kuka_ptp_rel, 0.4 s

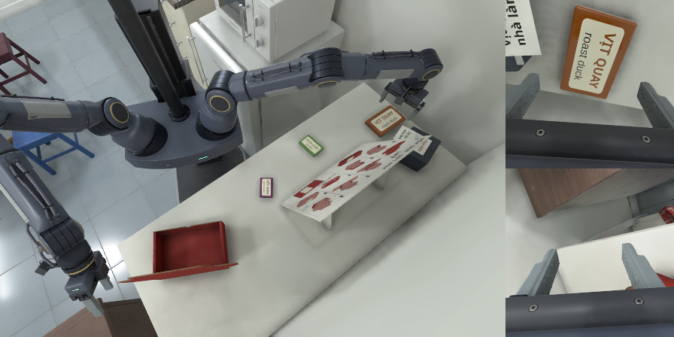R joints 10 29 13 99 -65 24 -47, 610 -242 171, 62 -2 -78, -78 -7 -62, 70. L joints 65 49 -37 34 23 77 37, 187 822 109, -5 8 -100, -86 -52 0, 110. Torso joints 496. Base. Camera 670 210 920, -41 3 -91, 21 97 -6

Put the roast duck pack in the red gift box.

R: PTP_REL {A1 0.04, A2 0.02, A3 -0.02, A4 0.01, A5 -0.02, A6 -0.07, A7 0.00}
L: PTP_REL {A1 2.40, A2 6.18, A3 1.57, A4 -0.09, A5 1.19, A6 -6.15, A7 -0.26}
